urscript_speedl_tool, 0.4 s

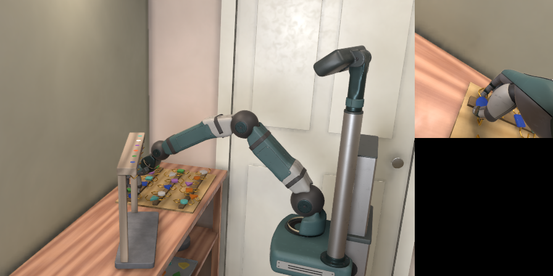R -283 769 1686, -7 100 -6, -89 -4 46, 14, tips 15 26 124, 15 66 125, 6 44 72. Base. Camera 798, 1 30 96, 100 -3 0

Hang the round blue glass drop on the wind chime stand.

speedl(in_tool([0.014, -0.040, -0.082, -0.11, 0.03, -0.01]), a=5)
rq_move(255)
set_thumb([0.000, 0.000, 0.000])
set_index([0.000, 0.000, 0.000])
set_middle([0.000, 0.000, -0.005])
set_base([0.000, 0.000, 0.000])
